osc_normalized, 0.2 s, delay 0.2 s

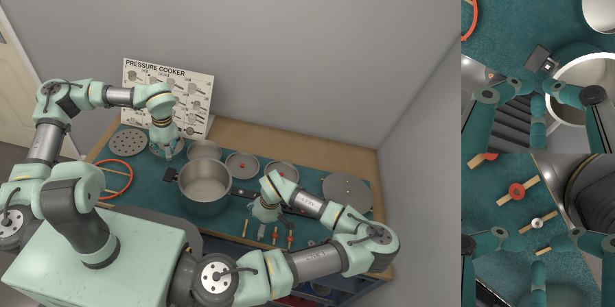R 353 -306 79, 0 0 -100, -50 87 0, 29, tips 0 -23 133, 20 11 132, -19 11 132. L 445 62 226, -1 0 -100, 89 -46 -1, 13, tips 0 15 147, 12 -7 146, -12 -7 146. Base. Camera -120 -245 976, 64 10 -76, 24 -97 7

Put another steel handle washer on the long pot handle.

[-0.002, 0.000, 0.001, 0.000, 0.000, 0.000, 0.58, 0.000, 0.000, 0.000, 0.000, 0.000, 0.000, 0.000, 0.000, 0.000, -0.002, -0.001, 0.001, 0.000, 0.000, 0.000, 0.82, 0.000, 0.000, 0.000, 0.000, 0.000, 0.000, 0.000, 0.000, 0.000, 0.000, 0.000, 0.000]
